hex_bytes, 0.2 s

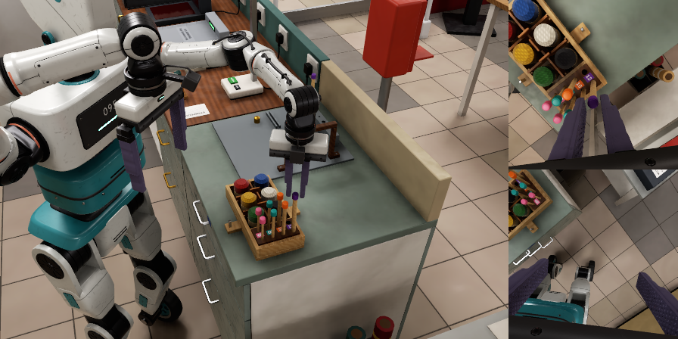R -183 602 735, 0 100 0, -45 0 -89, 128. L 97 828 902, 0 100 1, 99 0 -17, 22. Base. Camera 1024, 0 64 76, 100 1 0

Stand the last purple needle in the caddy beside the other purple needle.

80080080080080080000087F7F66D1800800800CA7800800800
